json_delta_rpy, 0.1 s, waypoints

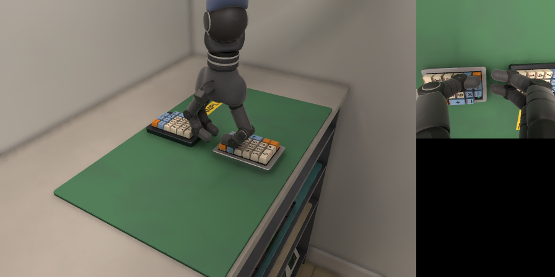R 736 -72 35, 6 2 -100, 91 40 6, 19, tips 0 -21 156, 15 20 160, -15 21 160. Base. Camera 194 257 458, 73 -41 -55, -49 -87 -1

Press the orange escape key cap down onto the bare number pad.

{"arm": {"position": {"x": -0.1, "y": 0.3, "z": 1.5}, "rotation": {"roll": 0.1, "pitch": 0.0, "yaw": 0.0}, "grip": 0.22, "thumb": {"thumb_x": 0.0, "thumb_y": -12.0, "thumb_z": 5.0}, "index": {"index_x": 0.0, "index_y": 9.5, "index_z": -0.5}, "middle": {"middle_x": 0.0, "middle_y": 9.0, "middle_z": 0.0}}, "base": {"forward": -0.1, "left": 0.6, "turn_left": 0.0}}
